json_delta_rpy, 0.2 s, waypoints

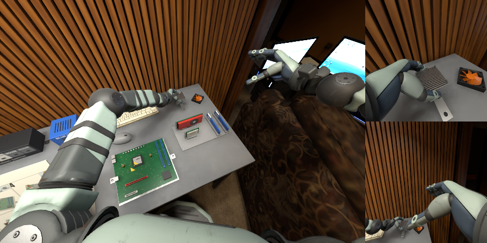R 530 -150 397, 26 83 -50, 94 -8 34, 81, tips 13 -10 103, 18 89 104, 3 90 105, -11 90 102. L 727 104 42, 32 -58 -75, -88 -48 -1, 54, tips 13 -6 105, 20 -72 105, 5 -73 105, -9 -36 47. Base. Head 7 54. Camera 128 7 650, 57 7 -82, 12 -99 0

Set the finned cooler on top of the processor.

{"right": {"position": {"x": -0.6, "y": 0.2, "z": 0.3}}, "left": {"position": {"x": -25.1, "y": 8.6, "z": 12.2}, "rotation": {"roll": -0.4, "pitch": 0.0, "yaw": -6.0}, "grip": 0.49, "thumb": {"thumb_x": 2.7, "thumb_y": -32.9, "thumb_z": -6.9}, "index": {"index_x": -1.2, "index_y": 17.9, "index_z": -2.0}, "middle": {"middle_x": 0.0, "middle_y": 16.3, "middle_z": -3.1}, "ring": {"ring_x": 0.0, "ring_y": -0.1, "ring_z": -0.1}}, "base": {"forward": 0.0, "left": -0.1, "turn_left": 0.0}}
